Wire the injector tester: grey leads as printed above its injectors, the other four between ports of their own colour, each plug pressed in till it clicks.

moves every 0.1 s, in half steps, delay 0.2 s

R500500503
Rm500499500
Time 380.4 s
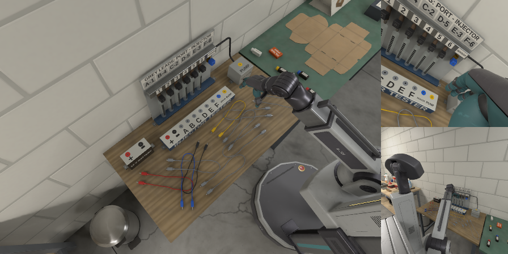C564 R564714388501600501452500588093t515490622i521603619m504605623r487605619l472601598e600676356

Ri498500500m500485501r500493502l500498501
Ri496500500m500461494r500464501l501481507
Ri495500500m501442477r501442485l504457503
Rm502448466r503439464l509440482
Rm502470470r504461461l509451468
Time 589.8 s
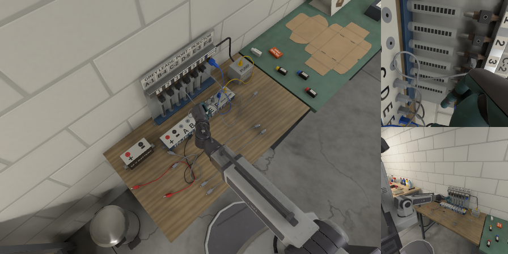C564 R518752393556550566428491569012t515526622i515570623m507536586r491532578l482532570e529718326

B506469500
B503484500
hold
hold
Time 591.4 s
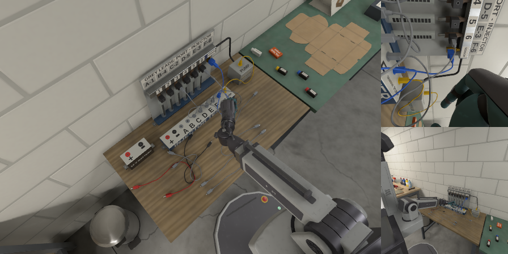C564 R555754400561553558460458581012t515526622i515570623m507536587r491532578l482532570e552726330

R561514496530546535500
R557516500528544534500
R554516506528544534500
R551516508530546535500
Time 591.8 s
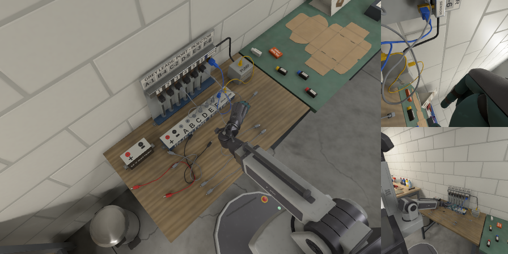C564 R569756397564558550501434576012t515526622i515570623m507536587r491532578l482532570e553732331

R547516513528546537500
R542518517527546535500
R538518521527544535500
R535518527528544537500
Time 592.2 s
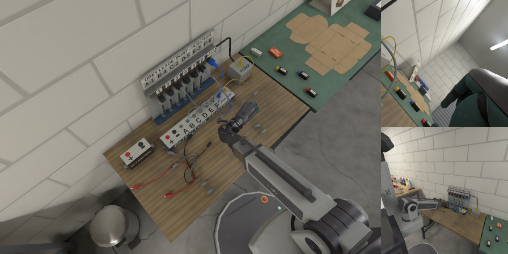C564 R580759398562565544540426554012t515526622i515570623m507536587r491532578l482532570e553736340

R531518531528544537500
R527520535527544535500
R523518540528544534500
R521520544530544535500
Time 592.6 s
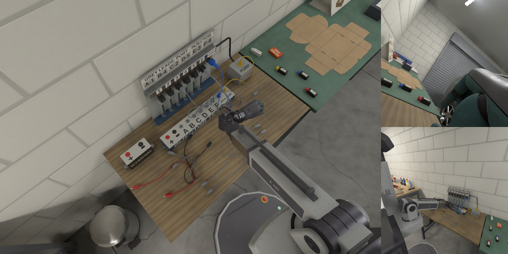C564 R587763402557572539571433521012t515526622i515570623m507536587r491532578l482532570e552736354

R516522547528544537500
R513522550528544537500
R507524558528542537500
R503526562527542535500
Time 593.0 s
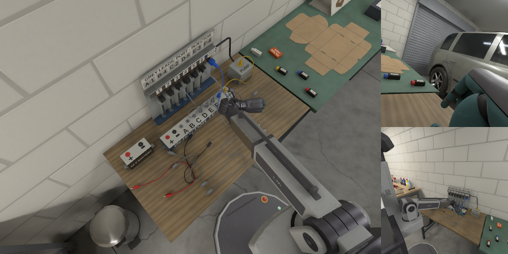C564 R591768411549578539587454482012t515526622i515570623m507536587r491532578l482532570e553734373

R499528564527540533500
R494530559524536530500
R491532554518526524500
R490532547513516516500
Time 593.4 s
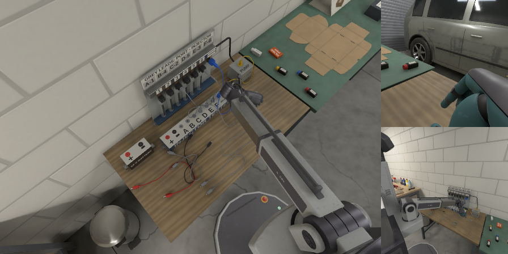C564 R592774424541581541584484448012t515526622i515570623m507536587r491532578l482532570e556732393

R492530534506508508500
R494528520
R497516508
hold
